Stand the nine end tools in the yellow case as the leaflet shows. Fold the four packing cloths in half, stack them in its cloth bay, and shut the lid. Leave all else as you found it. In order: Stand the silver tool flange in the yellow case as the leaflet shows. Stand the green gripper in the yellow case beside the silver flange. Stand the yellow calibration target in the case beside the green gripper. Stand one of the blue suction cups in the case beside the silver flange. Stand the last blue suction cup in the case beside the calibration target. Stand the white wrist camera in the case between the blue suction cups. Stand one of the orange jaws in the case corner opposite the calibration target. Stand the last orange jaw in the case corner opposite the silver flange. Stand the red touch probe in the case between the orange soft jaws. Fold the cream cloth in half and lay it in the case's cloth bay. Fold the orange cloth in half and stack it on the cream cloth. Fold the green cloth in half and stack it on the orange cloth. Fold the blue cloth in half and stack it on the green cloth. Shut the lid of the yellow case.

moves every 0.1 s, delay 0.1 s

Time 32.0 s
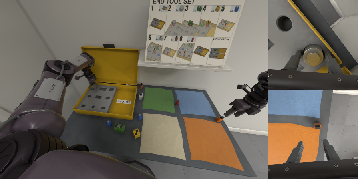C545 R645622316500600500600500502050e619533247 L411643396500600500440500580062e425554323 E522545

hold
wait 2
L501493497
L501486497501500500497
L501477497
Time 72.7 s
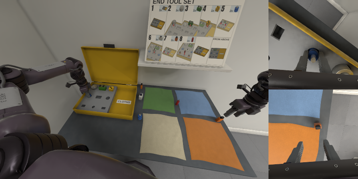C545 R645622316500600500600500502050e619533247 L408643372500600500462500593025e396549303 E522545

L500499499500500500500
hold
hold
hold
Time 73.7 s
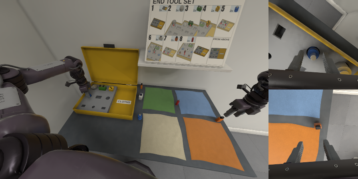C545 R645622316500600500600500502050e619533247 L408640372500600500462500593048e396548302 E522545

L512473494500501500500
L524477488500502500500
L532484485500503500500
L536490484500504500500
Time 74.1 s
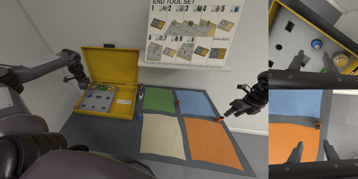C545 R645622316500600500600500502050e619533247 L414629370500600500464500593048e394547300 E522545

L538496483499504500500e504495504
L538499482499503500500e505493505
L538499482500503500500
L537499482500504500500
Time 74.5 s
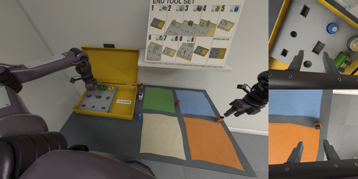C545 R645622316500600500600500502050e619533247 L430627363500600500469500595048e394545300 E522545

L537499482500504499500
L537499482500503499500
L537500481500503500500
L537500482500503500500
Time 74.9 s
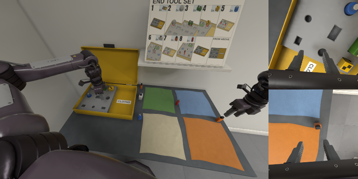C545 R645622316500600500600500502050e619533247 L446627355500600500474500597048e397544303 E522545

L537500482499503499500e517492515
L537499482499504499500e520490516
L537499482500504500500e522486516
L537499482500503500500e525486516
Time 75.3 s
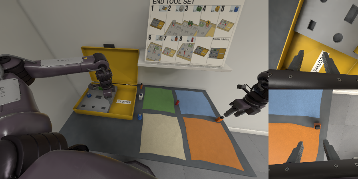C545 R645622316500600500600500502050e619533247 L463627348500600500479500598048e403541309 E522545

L537499482500503499500e527490516
L538500482500503499500e527493516
L537500483500504500500
L537501483500504500500
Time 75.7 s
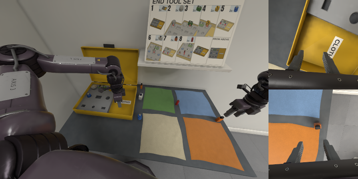C545 R645622316500600500600500502050e619533247 L479627340500600500484500599048e414536315 E522545

L538500484500504499500
L537501485500504499500
L536505486500504500500e537498512
L535508486500504500500e537501511
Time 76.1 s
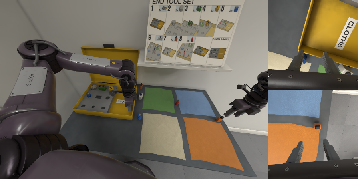C545 R645623316500600500600500502050e619533247 L496628334500600500490500600048e427535322 E522545

L530509488500503500500e533502508
L524509491500503499500
L516507494
L509504495
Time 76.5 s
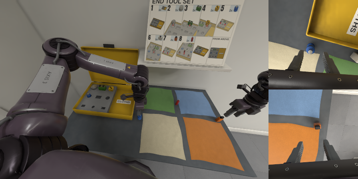C545 R645623316500600500600500502050e619533247 L510632329500600500495500600048e441535325 E522545

hold
L500499499500501500500
hold
hold
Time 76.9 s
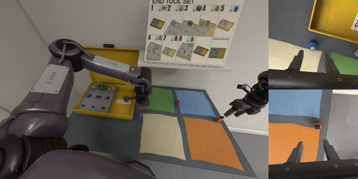C545 R645622316500600500600500502050e619533247 L513633328500600500496500600048e444536326 E522545

hold
hold
L498500500
L497500501
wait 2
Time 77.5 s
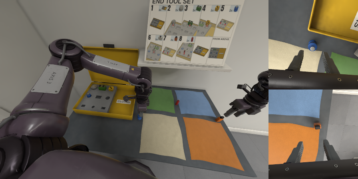C545 R645622316500600500600500502050e619533247 L512633328500600500497500600048e444536326 E522545

hold
L499503499
L498506498
L498511497
L498514497
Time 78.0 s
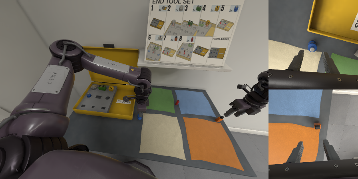C545 R645622316500600500600500502050e619533247 L512634328500600500497500600048e444537326 E522545

L498517498
L498519499
L499517499
L499514500501500499500
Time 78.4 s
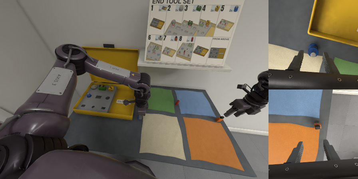C545 R645622316500600500600500502050e619533247 L512641327499600500497500600048e445541327 E522545

L499509500
L499506499
hold
hold
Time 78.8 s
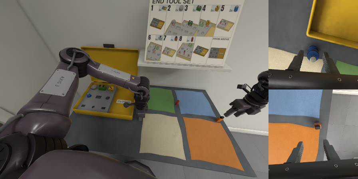C545 R645622316500600500600500502050e619533247 L512646327500600501497499600048e446544327 E522545

hold
hold
L499499500500500500497
L499499500500500500496
hold
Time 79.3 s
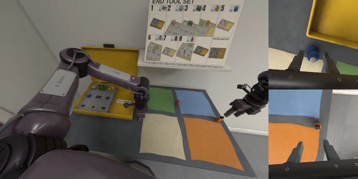C545 R645622316500600500600500502050e619533247 L512647327500600501497499600048e446544327 E522545

hold
L499500499500500500497
hold
L498500499500500500497
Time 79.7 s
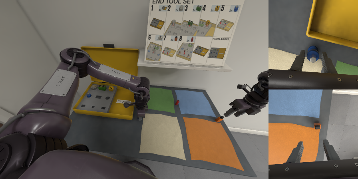C545 R645622316500600500600500502050e619533247 L512647327500600500497500600041e446544327 E522545

hold
L499499499500500500497
hold
L499499500500500500497
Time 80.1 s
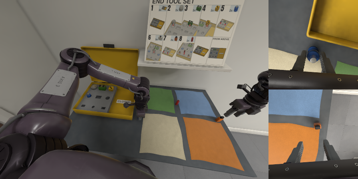C545 R645622316500600500600500502050e619533247 L512647327500600500497500600035e446544327 E522545

hold
L499499499500500499497
hold
L499500500500500500497
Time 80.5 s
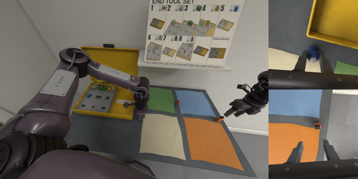C545 R645622316500600500600500502050e619533247 L512647327501600500497500600029e445544327 E522545

L499500500
hold
hold
L499493499
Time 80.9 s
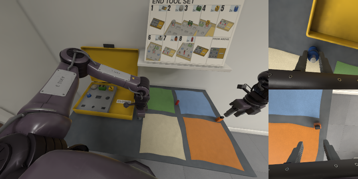C545 R645622316500600500600500502050e619533247 L512647327500600500497500600027e445544327 E522545

L499486499e499492499
L499477499500500500497e497487498
L498471500500500500496e495485497
L492467504500500500509e490483495
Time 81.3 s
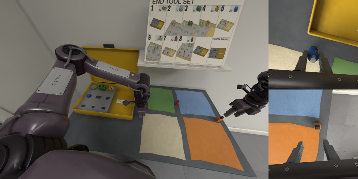C545 R645623316500600500600500502050e619533247 L512640327500600500497500600027e444541327 E522545

L485467509
L476476515
L469487520500500500497
L466494522
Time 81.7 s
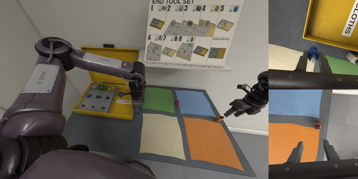C545 R645623316500600500600500502050e619533247 L506628331500600500497500600025e436534324 E522545

L465498522e476499492
L465500522
L467500520500500500497
L480500511
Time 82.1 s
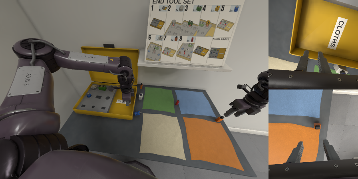C545 R645622316500600500600500502050e619533247 L489627342501600500497500600020e424534320 E522545

L495499503500500501497
L501499499
L501500498500500500497
hold
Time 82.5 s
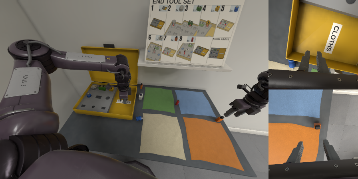C545 R645622316500600500600500502050e619533247 L486627344500600500497500600014e421535319 E522545

L499499499500500500497
hold
L500499500501500500497
hold
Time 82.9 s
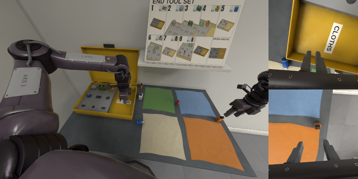C545 R645622316500600500600500502050e619533247 L486627344500600500497500600006e421535319 E522545

L499500499500500500497
L499499499
hold
L500499499500500500540
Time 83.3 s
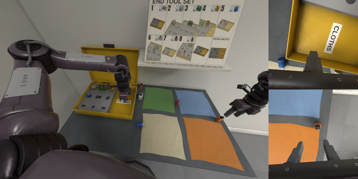C545 R645622316500600500600500502050e619533247 L486627344500600500497500600000e421535319 E522545

L504500496500500501540
L508500491500499502540
L515500486500499504540
L520500482500499506540e537488509
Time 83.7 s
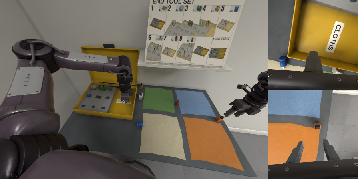C545 R645622316500600500600500502050e619533247 L489627342497600500496500600000e423534320 E522545

L524500477500498508540e548483508
L527501474500498510540e558481505
L527502473499498512540e567481500
L525503473499497514537e569488496
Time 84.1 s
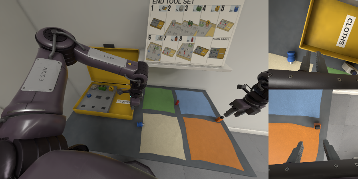C545 R645622316500600500600500502050e619533247 L500628332484599499494500600021e442528323 E522545

L522506474498498514500e569495491
L519510475498498515500e569498484
L515513478499499515500e565503480
L512515480499499514500e560511478
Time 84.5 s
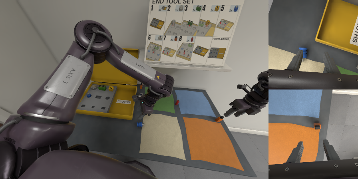C545 R645622316500600500600500502050e619533247 L509631322464593496490500600050e472524319 E522545

L508515484499499512500e550514479
L505513488499499510500e540516481
L503509492499500507500
L501506495499500504500
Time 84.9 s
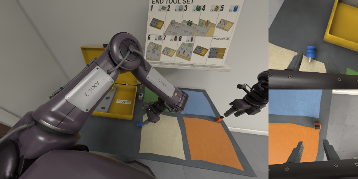C545 R644622316500600500600500502050e618533247 L514638315446584494489500599050e493528310 E522545

L499502497500500502500
hold
hold
hold
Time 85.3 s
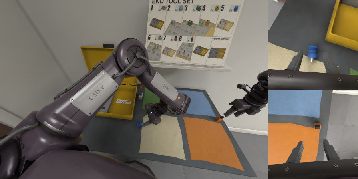C545 R644622316500600500600500502050e618533247 L514639314443582494489500599050e497531308 E522545

L499502500499500500500
L499504500
L498506499500500501500
L498508499
L498511499500500502500
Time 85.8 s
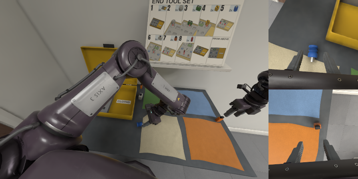C545 R644622316500600500600500502050e618533247 L514640314442582493489500599050e498533308 E522545

L498512499
L498512499500500501500
L498511500500499502500
L498510500
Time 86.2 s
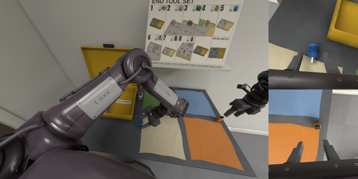C545 R644622316500600500600500502050e618533247 L514646314440580493489500599050e501537307 E522545

L498508499500500501500
L498505499
L499503499
L499501499500500500500
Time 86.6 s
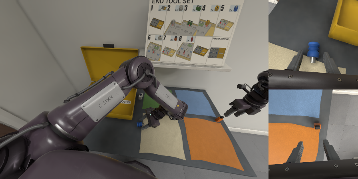C545 R644622316500600500600500502050e618533247 L513649314439579492488500599050e503541306 E522545

hold
hold
L498500500500500500497
hold
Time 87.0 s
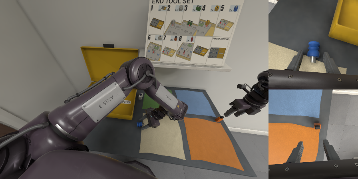C545 R644622316500600500600500502050e618533247 L514650314439579492488500599050e503542306 E522545

hold
L499499499500500500497
L499499499500500500497
L499499499500500500497
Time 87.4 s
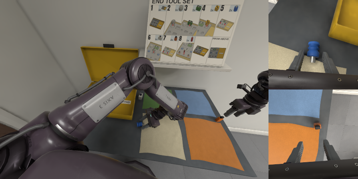C545 R644622316500600500600500502050e618533247 L514650314438578492488500599044e503542306 E522545

L498500499500500500497
L498500499500500499497
L498499499500500499497
L499499500500500500497
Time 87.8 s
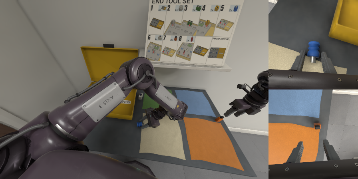C545 R644622316500600500600500502050e618533247 L513650314439579492488500599038e503542306 E522545

L499499500500500500497
L499500499500500500497
L498500499500500500497
L498499499500500500497
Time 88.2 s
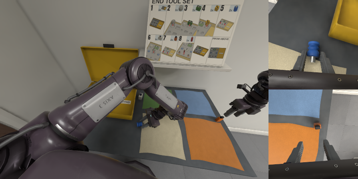C545 R644622316500600500600500502050e618533247 L514650314439579492488501599032e503542306 E522545

L498499499500500500497
L499499499500500500497
hold
L499500500500500500497
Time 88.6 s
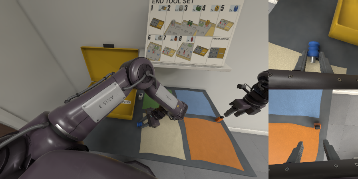C545 R644622316500600500600500502050e618533247 L514650314439579492488501599029e503542306 E522545

L498500500500500500497
L498499499500500500497
L498499499500500500497
L499500499500500500497
L499500499501500499497
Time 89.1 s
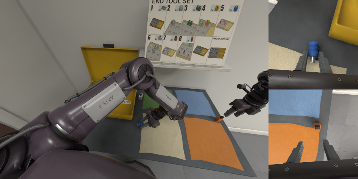C545 R644622316500600500600500502050e618533247 L513650314438578492488501599026e503542306 E522545

L498499499500500499497
L498499499500500500497
L499497500500500500497
L499493499500500499497
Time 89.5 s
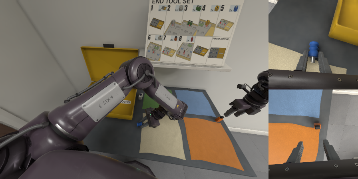C545 R644622316500600500600500502050e618533247 L513650314439579492488501599025e503542307 E522545

L499487499500500498497
L499481500501500498497
L499476500501500496497e489478503
L499473501501499493497e481472506
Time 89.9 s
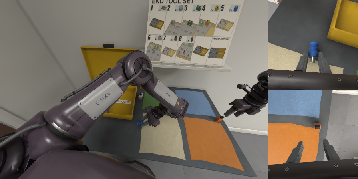C545 R644622316500600500600500502050e618533247 L514645314440580493488500599024e500537308 E522545

L496473503501499491497
L493475506501499489497
L492479508501499487497
L491482509501498487497
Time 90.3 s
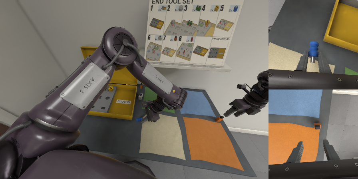C545 R644622316500600500600500502050e618533247 L513633316452587494487500599023e487524312 E522545

L490485509502498487497
L490488510502498487497
L487491511502499487497
L485493513502499487497
